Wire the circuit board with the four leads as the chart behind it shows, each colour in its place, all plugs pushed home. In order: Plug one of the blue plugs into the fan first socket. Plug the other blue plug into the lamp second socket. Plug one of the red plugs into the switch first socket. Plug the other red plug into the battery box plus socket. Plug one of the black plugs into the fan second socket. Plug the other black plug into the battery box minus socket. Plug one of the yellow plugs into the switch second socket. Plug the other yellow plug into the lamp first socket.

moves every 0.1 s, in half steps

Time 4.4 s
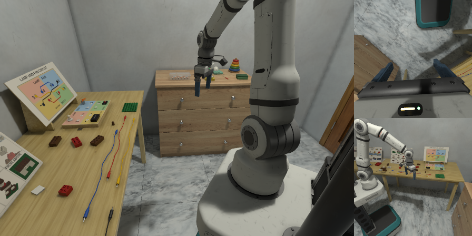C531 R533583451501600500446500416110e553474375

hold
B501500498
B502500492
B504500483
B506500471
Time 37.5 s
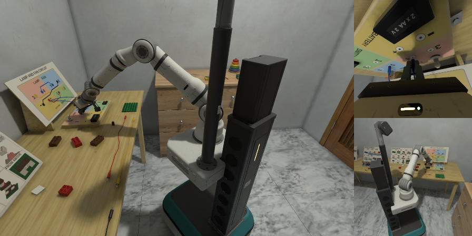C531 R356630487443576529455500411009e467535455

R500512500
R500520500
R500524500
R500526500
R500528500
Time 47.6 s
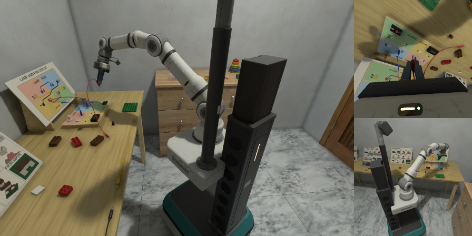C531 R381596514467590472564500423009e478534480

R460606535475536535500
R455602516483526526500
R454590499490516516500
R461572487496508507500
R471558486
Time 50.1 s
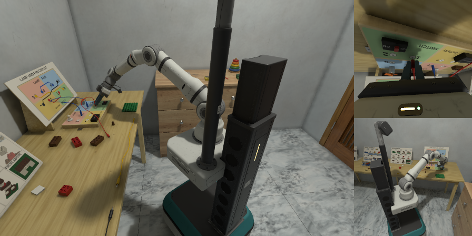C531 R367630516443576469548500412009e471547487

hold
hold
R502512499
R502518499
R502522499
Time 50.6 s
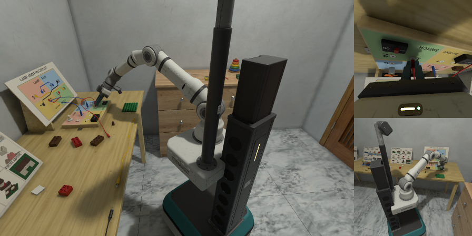C531 R367631516443576469548500412009e470547487

R502526499
R502528499
R502528499
hold
hold
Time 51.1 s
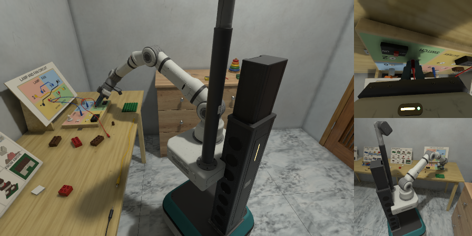C531 R367633516442575469548500412009e470548488

R502514499
R502508499
R502502499
R502498499
hold
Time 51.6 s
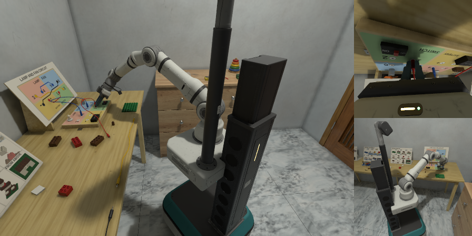C531 R367633516443576469548500412009e470548487

hold
R502498499500500500516
hold
hold
hold
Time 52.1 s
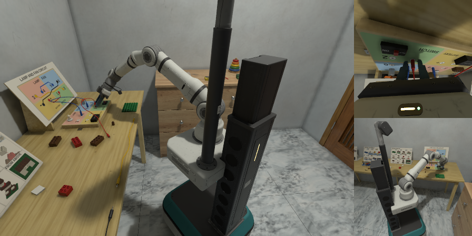C531 R367632515443576469548500412025e470548487

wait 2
R507492502
R517480509
R534462515502502499500
R551446518501504498500
R568438504505510490500
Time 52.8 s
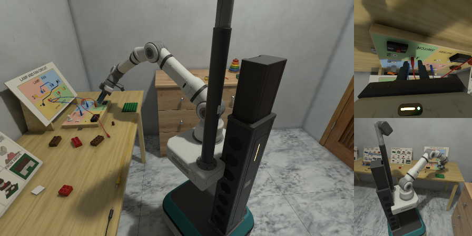C531 R373626518443577470547500412025e475541487

R580442482510520478500
R574452461514528469500
R559464453512532465500
R545476455510532465500
R537484451509530466500
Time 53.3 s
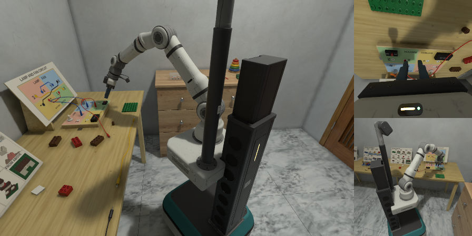C531 R390615510459590489525500403025e486523473

R536486445505532463500
R535486442504534459500
R535488437502536458500
R535488431501538456500
R534492425497540455500
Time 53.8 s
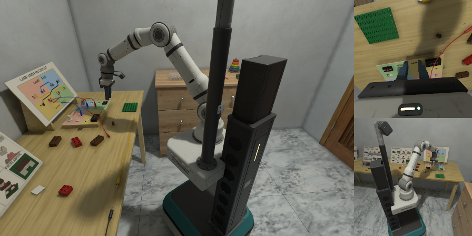C531 R399612496490599500495500400025e485520463

R531496422494540454500
R528502420490540453500
R526504419486540454500
R524508420482542455500
R522510420478542456500
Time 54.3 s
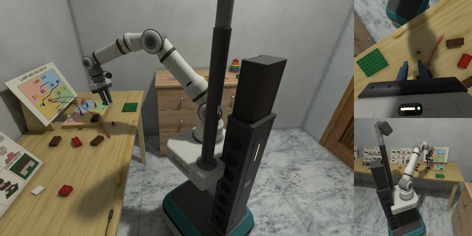C531 R406612476527596489460500408025e475527459

R517514420475542459500
R515518418473540460500
R515522418470540463500
R512528417466542464500
R511534419468538470500
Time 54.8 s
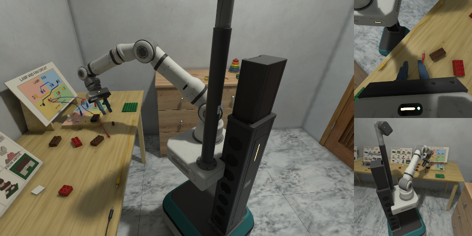C531 R410616456546577456431500428025e466537460

R510544422474530476500
R509552433481520485500
R506552452489512493500
R503542474
R500530487
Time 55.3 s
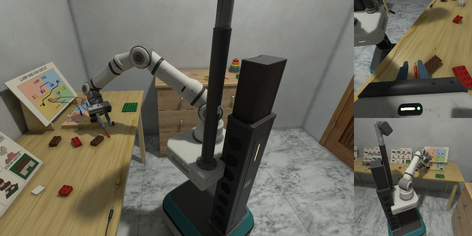C531 R411628442547564439420500440025e462543459

R500520494
R499512498
hold
hold
hold
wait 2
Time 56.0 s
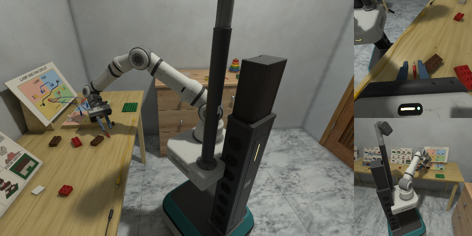C531 R411631441546564439420500440025e461544459

hold
R500510500
R498522501
R496532501
R496534501500502500500
R498530501
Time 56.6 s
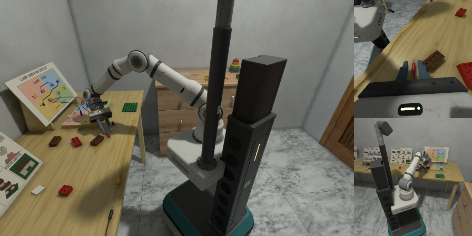C531 R411636441546564439420500440025e459547459

R499522502
R500516500
R500510500500500500474
hold
R500502500
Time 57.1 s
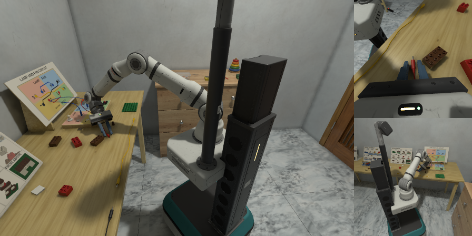C531 R411640442546564438420500440019e457549460

hold
hold
hold
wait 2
R498484501
R497462503501500502500
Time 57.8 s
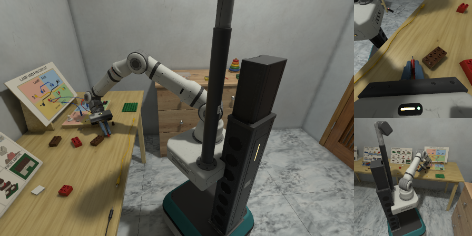C531 R410638442546564438420500440009e458549460

R492434509508498506500
R487422519516496512500
R475422528530492522500
R470434538539488532500
R465448544545488539500
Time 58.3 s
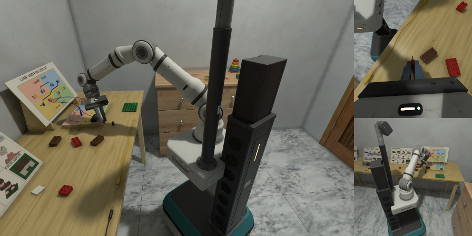C531 R405621448536583457424500436009e466536456

R460460548546488541500
R457470553546488541500
R454480556544488543500
R455488558544488543500
R453494558542488544500
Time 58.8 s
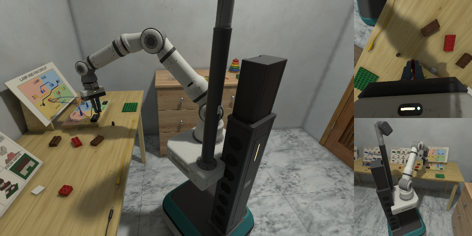C531 R394615462505600495431500428009e476525451

R453496558543488546500
R453498560541488546500
R453498560540488549500
R453500558537488547500
R453504552534490544500
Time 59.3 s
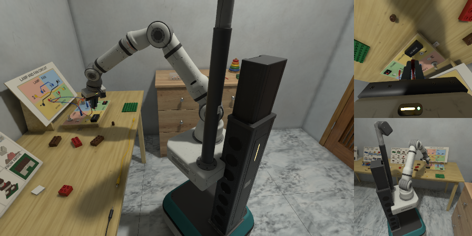C531 R382615477465590527439500421009e484519449

R453508544529490539500
R453520537521492529500
R457530536514494519500
R461538531507498510500
R470540524
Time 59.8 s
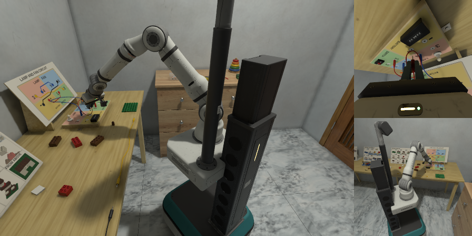C531 R371621486448577536443500418009e479523451

R481534514
R492524507
R497512503
R500506500
R500504500
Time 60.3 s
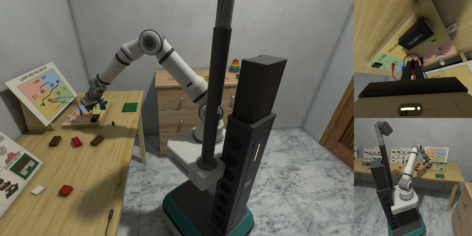C531 R370625487448577537443500418009e475526452

hold
R500500500
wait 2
R501506498
R501514496
R501518496
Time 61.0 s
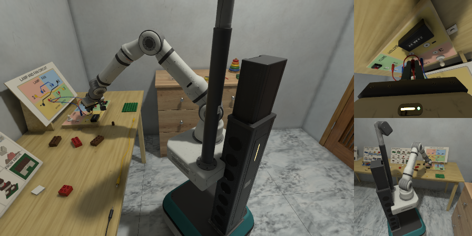C531 R370627487448577537443500418009e474527452

R500514500
hold
R497504503
R491502505
R483502507
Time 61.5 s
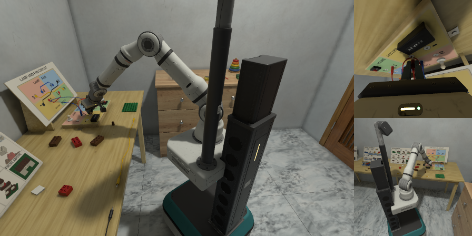C531 R369629487448577537443500418009e473528452

R480500510
R478498511
R486498508501500502500
R495496504
R511494501
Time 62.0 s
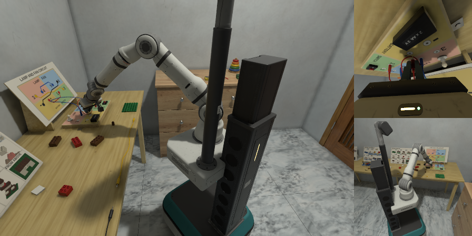C531 R365629489447577537443500418009e471530453

R518490499
R522488496
R517488495
R509492495
hold
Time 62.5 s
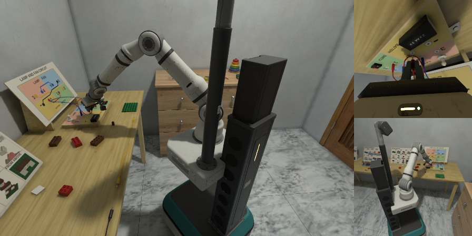C531 R369626488447576537443500418009e474527453

hold
R500498500
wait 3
R500506500502500499500
R502510499504500501500
R502512499
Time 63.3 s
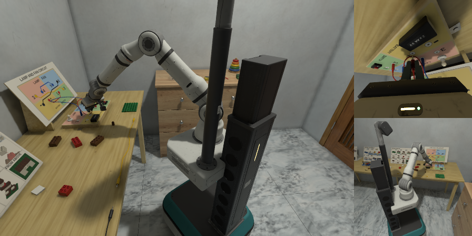C531 R369627488447576538443501418009e474527452

R502510499
R500510500
R500512500
R500510500
R500510500
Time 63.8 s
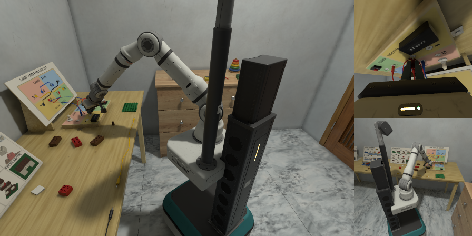C531 R369629488446575538443501418009e473528452

R502510499
hold
hold
R502512499
R502518499
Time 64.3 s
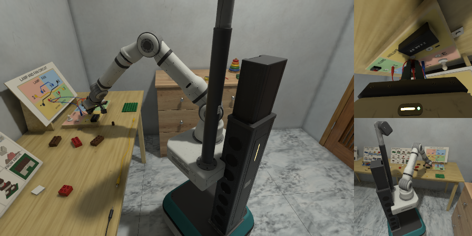C531 R369630488446575538443501418009e472529452

R502522499
R502522499
R502526499
R502526501
hold
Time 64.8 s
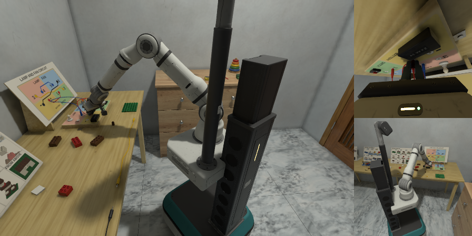C531 R369632488446574539443501418009e471530453

hold
R502512499
R502506499
R502500499
R502498499
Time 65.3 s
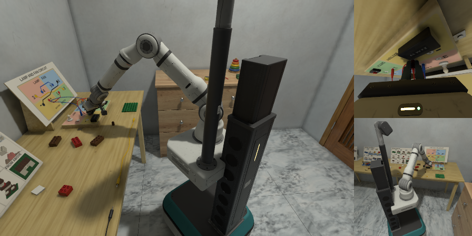C531 R369632488446575539443501418009e471530453

R502496499
hold
hold
R502496499500500500517
hold
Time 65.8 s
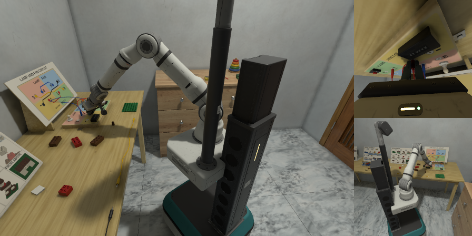C531 R369632488447576538443501418009e471530453

hold
hold
hold
hold
R502498499
R510488493
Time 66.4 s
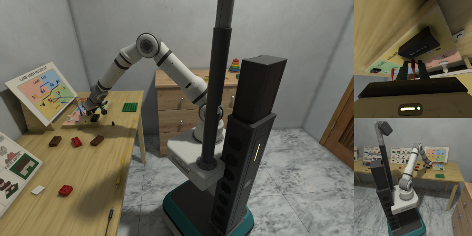C531 R369632488447575538443501418026e472529453

R523472485
R538454468
R549446454498498499500
R558444435496490495500
R558448424493484490500
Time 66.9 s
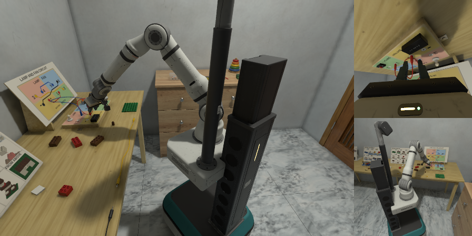C531 R379621479447576536445501417026e483519448

R548456425492480488500
R537466435492478486500
R529476443493476485500
R527478446493476483500
R527478444492472481500
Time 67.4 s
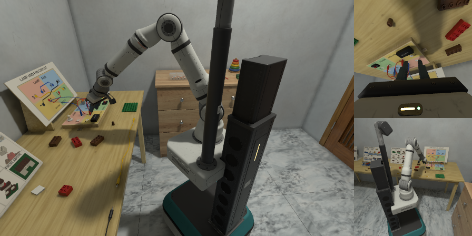C531 R389613463451584521462501408026e494512444

R527474437491468478500
R534474425492462473500
R539470413493456469500
R542472404496450466500
R543474401499448463500
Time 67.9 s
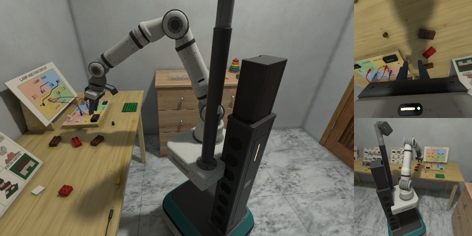C531 R397606443468595502495500400026e499509441

R543478401502450464500
R545482401504450463500
R545488399508450464500
R545492399512450465500
R545494399515450466500
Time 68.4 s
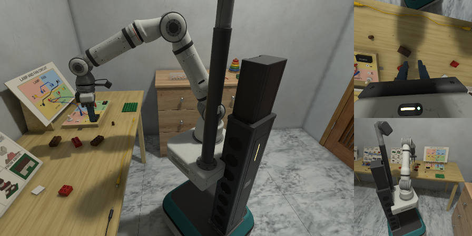C531 R408602418499600500538500407026e495512432

R547498400517450468500
R547504398520450469500
R547508398523450472500
R547512400524450474500
R548514402526452475500
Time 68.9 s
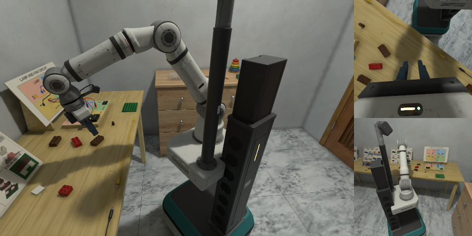C531 R420602393520595522573500432026e489519416

R548518402529452479500
R548522402530450483500
R548526402531450484500
R548530404531452486500
R548534402533452490500
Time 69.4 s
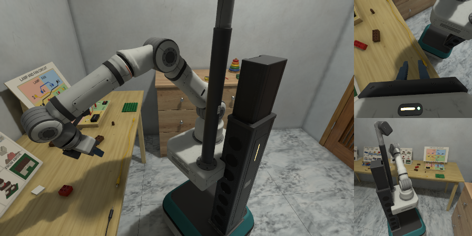C531 R431608368518582555595500469026e487530393

R550538401533452492500
R549544400530458495500
R550552401524466497500
R543554414516476499500
R537554430511484501500
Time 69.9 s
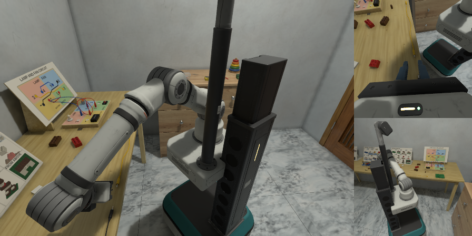C531 R443619343499566575600500502026e493547370

R525550451
R517544468
R509534483
R503526491
R501514496
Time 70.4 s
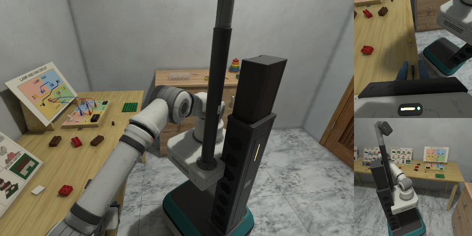C531 R447629335496564577600500505026e495557363

R500508500
hold
hold
R500498500
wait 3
R498510501
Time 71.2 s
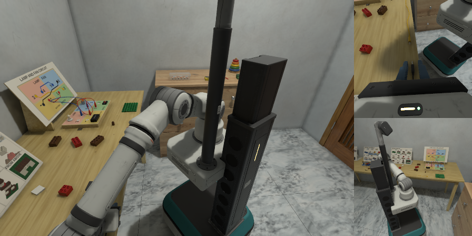C531 R447630335496564576600500505026e495557363

R496520499
R496530499
R496532499
R496530501
R498522501
